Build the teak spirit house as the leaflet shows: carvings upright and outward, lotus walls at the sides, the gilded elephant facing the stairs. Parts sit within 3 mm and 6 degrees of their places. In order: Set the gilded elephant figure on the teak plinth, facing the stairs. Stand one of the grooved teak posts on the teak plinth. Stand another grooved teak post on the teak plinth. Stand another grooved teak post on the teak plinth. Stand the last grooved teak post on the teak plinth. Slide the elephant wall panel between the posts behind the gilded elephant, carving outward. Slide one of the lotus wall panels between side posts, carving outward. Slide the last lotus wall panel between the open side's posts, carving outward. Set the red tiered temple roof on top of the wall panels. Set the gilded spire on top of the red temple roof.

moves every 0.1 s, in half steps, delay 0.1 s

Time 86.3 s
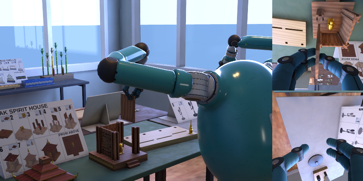C511 R626579751491592537439465571035t500474646i512526646m488525646e702534706 L493585657480594528421501438001t500509645i512491646m488491647e475543574

L500500500499500501500
hold
hold
L500502500501500499500
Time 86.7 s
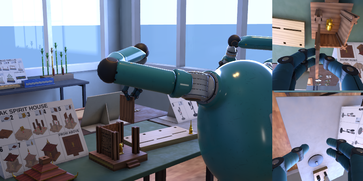C511 R626579751491592537439465571035t500474646i512526646m488525646e702534706 L492585656479594527422501438001t500509645i512491646m488491647e475543573

L501506501503500497500
L501510501
L501512501
L500514500
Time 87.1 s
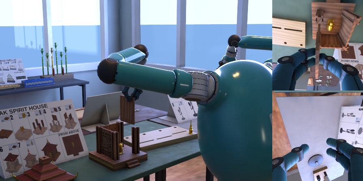C511 R626579751491592537439465571035t500474646i512526646m488525646e702534706 L492587656480594528422502438001t500509645i512491646m488491647e475544572

L500514500
L500514500
L500514500503502500500
hold
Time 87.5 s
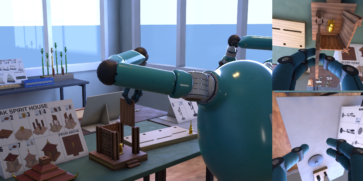C511 R626579751491592537439465571035t500474646i512526646m488525646e702534706 L492590657480594529422503438001t500509645i512491646m488491647e474545572

L500502500500500500500
L500500500
hold
hold
L500514500
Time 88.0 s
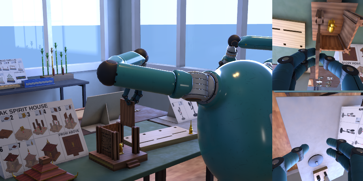C511 R626579751491592537439465571035t500474646i512526646m488525646e702534706 L492591657480594529422503438001t500509645i512491646m488491647e474545571

L501534499
L501550499
L500560500
L501562499
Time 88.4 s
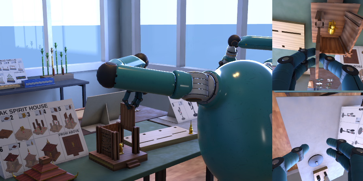C511 R626579751491592537439465571035t500474646i512526646m488525646e702534706 L492597656480594529422503438001t500509645i512491646m488491647e474548571

L501562499e497518497
L500560500
L500558500
L500550497
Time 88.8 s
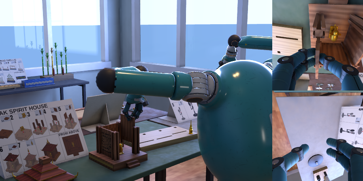C511 R626578751491592537439465571035t500474646i512526646m488525646e702534706 L492611657480594529422503438001t500509645i512491646m488491647e473553571

L501534499
L501524499t500485493i500513494
L501520499499500499500
L500514500
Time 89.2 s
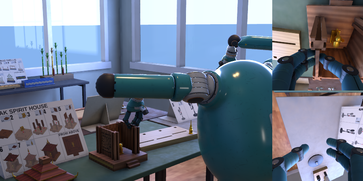C511 R626579751491592537439465571035t500474646i512526646m488525646e702534706 L492620656480594529422503438001t500509645i512491646m488491647e473557572

hold
L500504497500500500500
hold
hold
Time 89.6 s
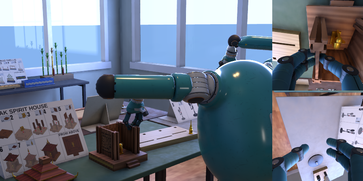C511 R626579751491592537439465571035t500474646i512526646m488525646e702534706 L492621656481594529422503438001t500509645i512491646m488491647e473558572

Lt500486494i500511495m500512495
L500502500t500494498i500505498m500506498
Lt500501500i500499500m500499500
Lt500502500i500498500m500498500
Lt500503500i500497500m500497500
Lt500503500i500496500m500496500
L500498500t500506500i500494500m500493500
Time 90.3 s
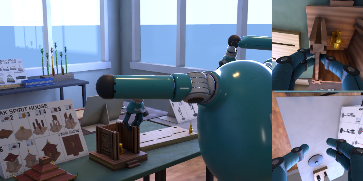C511 R626579751491592537439465571035t500474646i512526646m488525646e702534706 L492621656481594529422503438006t500512646i512489646m488489647e473558572

Li500496500
Li500497500m500497499
hold
L499484499
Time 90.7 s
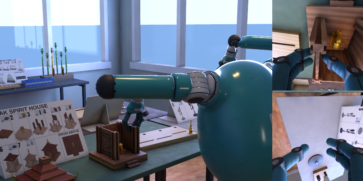C511 R626579751491592537439465571035t500474646i512526646m488525646e702534706 L492621656481594529422503438017t500517646i512484646m488483647e473558572

L499462499t500501500i500499500m500499500
L496444499499502501500t500510499i500490500m500490500
L487438499497504503500t500516499i500484500m500484500
L459444490493514507500t500514500
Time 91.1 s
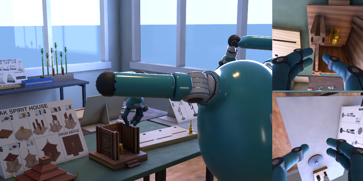C511 R626579751491592537439465571035t500474646i512526646m488525646e702534706 L492614656480594529421503438022t500520646i512481646m488481646e473555571

L427456483490524513500
L407472477486532517500
L401484474484534518500
L398494471483534520500
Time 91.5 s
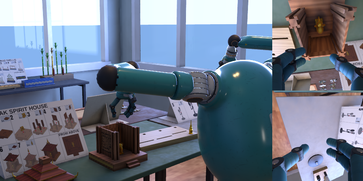C511 R626579751491592537439465571035t500474646i512526646m488525646e702534706 L478604653477594526413491452049t500534646i512468646m488468646e475549565

L400498470482536518500e507488476
L404500463480538517500e509484480
L408500453476538515500
L414498442472538514500
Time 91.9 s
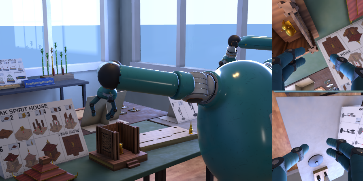C511 R626579751491592537439465571035t500474646i512526646m488525646e702534706 L456603645471594520405475480050t500534646i512467646m488467646e477546559

L424502432467540510500
L432500423466540506500
L441500415465538501500
L454500408465536498500
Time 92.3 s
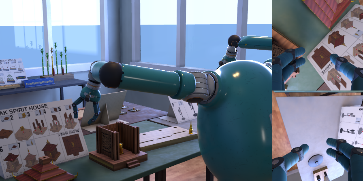C511 R626579751491592537439465571035t500474646i512526646m488525646e702534706 L438603630468594507407467515050t500534646i512467646m488467646e478545555

L464500404463536497500
L469506404462534493500
L471514402462534490500
L473532408466530489500
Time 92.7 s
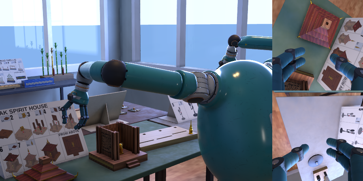C511 R626579751490592537439465571035t500474646i512526646m488525646e702534706 L430603609471595490415479548050t500534646i512467646m488467646e481543549

L478552418470528490500
L483566441479520493500
L489570466487510496500
L497566486494506497500
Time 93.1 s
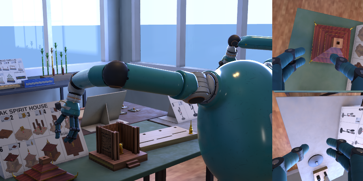C511 R626579751491592537439465571035t500474646i512526646m488525646e702534706 L425614591474593475425497566050t500534646i512467646m488467646e482544546

L500554497
L500532500
L500512500
hold
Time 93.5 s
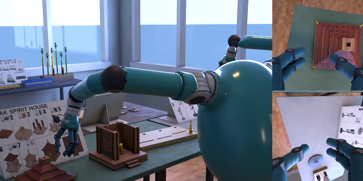C511 R626579751491592537439465571035t500474646i512526646m488525646e702534706 L424625589475593473427500568050t500534646i512467646m488467646e481548548

hold
L492482503
L480468508499500501500
L455474520499502501500
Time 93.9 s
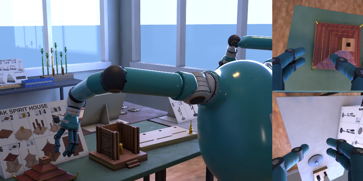C511 R626579751491592537439465571035t500474646i512526646m488525646e702534706 L424624589475593473427500568050t500534646i512467646m488467646e481547548

L433490527e477522551
L428500527500504500500
L436504524
L458518517499502501500
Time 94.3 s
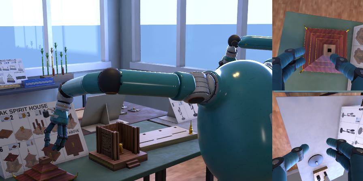C511 R626579751491592537439465571035t500474646i512526646m488525646e702534706 L411621594474593473428500570050t500534646i512467646m488467646e477551557

L476526510
L490520504
hold
hold
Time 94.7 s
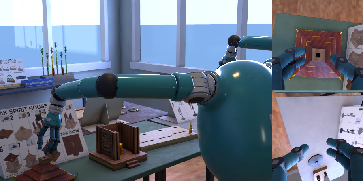C511 R626579751491592537439465571035t500474646i512526646m488525646e702534706 L405625597474593473429501570050t500534646i512467646m488467646e474556564

hold
L499514499
L497528497501502501500
L499534499
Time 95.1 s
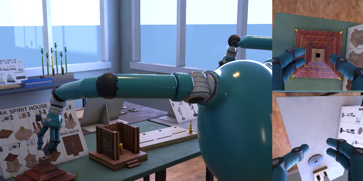C511 R626579751491592537439465571035t500474646i512526646m488525646e702534706 L405626597474593473429500570050t500534646i512467646m488467646e474557564

L499534499
L500532500
L500526500t500496500i500504500m500504500
L500516500t500495500i500505500m500505500
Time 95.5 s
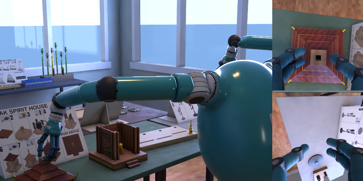C511 R626579751491592537439465571035t500474646i512526646m488525646e702534706 L404634596473593474429499571050t500534646i512467646m488467646e474560564

L500508500t500495500
L500504500t500495500i500505500m500505500
L500504500t500495500i500505500m500505500
L500504500t500495500i500505500m500505500
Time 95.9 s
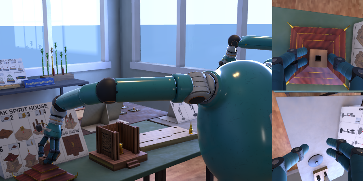C511 R626579751491592537439465571035t500474646i512526646m488525646e702534706 L404636596473593474429499571038t500528646i512473646m488473646e474561565

Lt500494500i500505500m500505500
Lt500500499i500505500m500505500
Lt500498499i500501500m500501500
Lt500488496i500507498m500507498
Lt500476491i500515495m500515495
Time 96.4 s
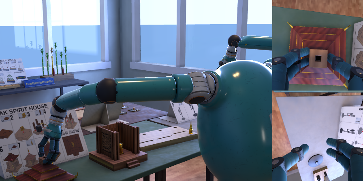C511 R626579751491592537439465571035t500474646i512526646m488525646e702534706 L404637596473593474429499571032t500526646i512477647m488477647e474561565

Lt500469486i500521492m500521492
Lt500471487
Li500521492m500521492
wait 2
L501478499
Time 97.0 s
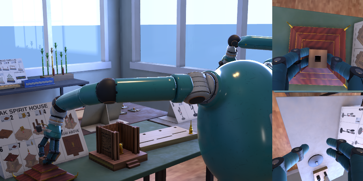C511 R626579751491592537439465571035t500474646i512526646m488525646e702534706 L404637597473593474429499571028t500523645i512478646m488478646e474561565

L501460499
L499448501
L501450501
L500466503
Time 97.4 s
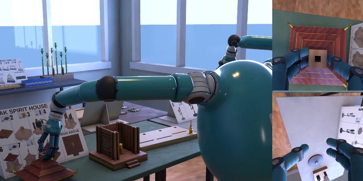C511 R626578751491592537439465571035t500474646i512526646m488525646e702534706 L404630596473593474429500571028t500523645i512478646m488478646e474558563

hold
L501498501
hold
L501492499
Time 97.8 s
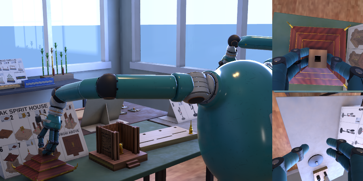C511 R626579751491592537439465571035t500474646i512526646m488525646e702534706 L404627597473593474429499571028t500523645i512478646m488478646e474557563

L500470500
L501444501
L503418503
L506402503500502500500
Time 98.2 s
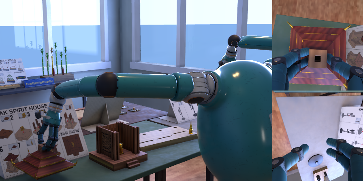C511 R626578751491592537439465571035t500474646i512526646m488525646e702534706 L404621597473593474430499571028t500523645i512478646m488478646e475554562

L523398511500516500500
L544410521499532499500
L559432531499544499500
L569454536499550499500
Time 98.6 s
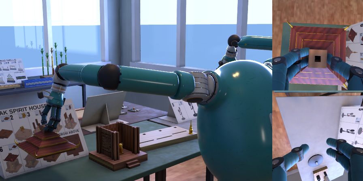C511 R626579751491592537439465571035t500474646i512526646m488525646e702534706 L411598600468592478443500582028t500523645i512478646m488478646e479544555

L571472537501552499500
L571480537501554499500
L572484536500556497500
L573484537499554499500
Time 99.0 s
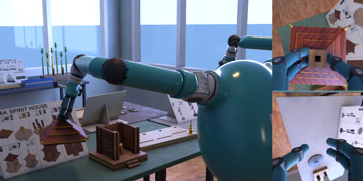C511 R626579751491592537439465571035t500474646i512526646m488525646e702534706 L424593607462592491475500597028t500523645i512478646m488478646e482540548

L572484538500554500500
L569484538501554499500
L569482536500554497500
L569482536500554497500
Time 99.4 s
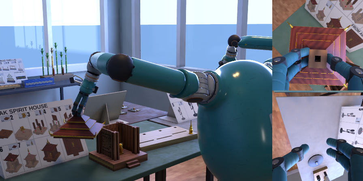C511 R626579751491592537439465571035t500474646i512526646m488525646e702534706 L440590616462592506516500599028t500523645i512478646m488478646e487537542

L571484537501554499500
L569486536501554499500
L566492536500552500500
L561500533500548500500
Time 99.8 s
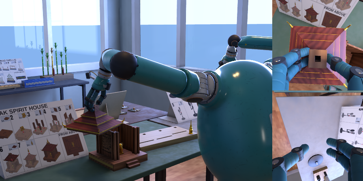C511 R626579751491592537439465571035t500474646i512526646m488525646e702534706 L455588624468592521555500583028t500523645i512478646m488478646e489535539

L547512524500536500500
L528522514501522499500
L513516507500510497500
L504502501
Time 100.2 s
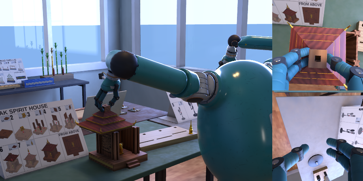C511 R626579751491592537439465571035t500474646i512526646m488525646e702534706 L466591630475592529576501564028t500523645i512478646m488478646e489535539

L501496499500500500500t500473488i500522491m500522491
hold
L503496503
L508496514
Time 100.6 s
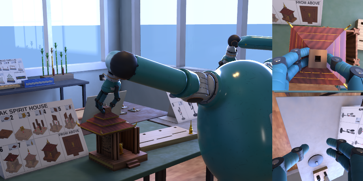C511 R626579751491592537439465571035t500474646i512526646m488525646e702534706 L466591630475592529577500564028t500523645i512478646m488478646e489535539

L514496528
L520498537
L522498540501500501500e479508535
L524498541
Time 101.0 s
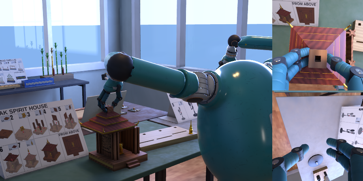C511 R626579751491592537439465571035t500474646i512526646m488525646e702534706 L469591637475592529577500564028t500523645i512478646m488478646e484538546

L524498541
L524500541
L522502540
L521504535501500501500
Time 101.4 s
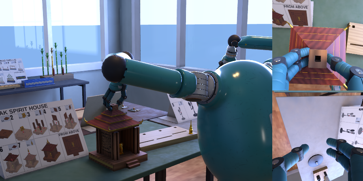C511 R626579751491592537439465571035t500474646i512526646m488525646e702534706 L473592645475592530577500564028t500523645i512478646m488478646e480540553

L517506531
L513510518
L504512504
L501512499
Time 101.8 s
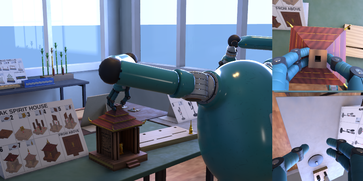C511 R626579751491592537439465571035t500474646i512526646m488525646e702534706 L477594651474592530577501564028t500523645i512478646m488478646e477542561

L501512499
L501514499
L501512499
L501506499
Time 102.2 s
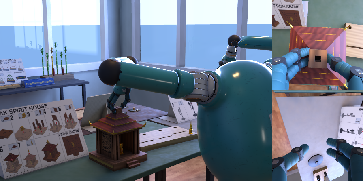C511 R626579751491592537439465571035t500474646i512526646m488525646e702534706 L477598651474592530577501564028t500523645i512478646m488478646e477543561

L501504499
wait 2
L500504500t500479492i500517494m500517494
Lt500493498i500506498m500506498
L501502499t500501500i500499500m500499500
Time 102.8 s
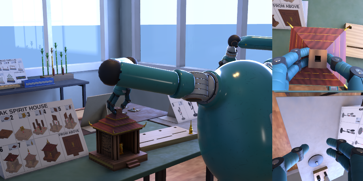C511 R626579751491592537439465571035t500474646i512526646m488525646e702534706 L477598651474592530577500564030t500524645i512477646m488477646e477543561

Lt500502500i500498500m500498500
Lt500503500i500497500m500497500
L500502500t500504500i500496500m500497500
Lt500505500i500495500m500495500
hold
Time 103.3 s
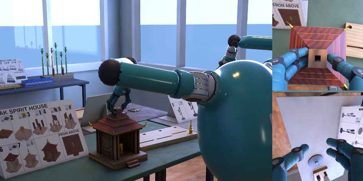C511 R626579751491592537439465571035t500474646i512526646m488525646e702534706 L477598651474592530577500564037t500528645i512473646m488474646e477543561

L500498500i500498500
L500478500
L500456500t500498500i500502500m500502500
L506448506500502500500t500495499i500504499m500504499
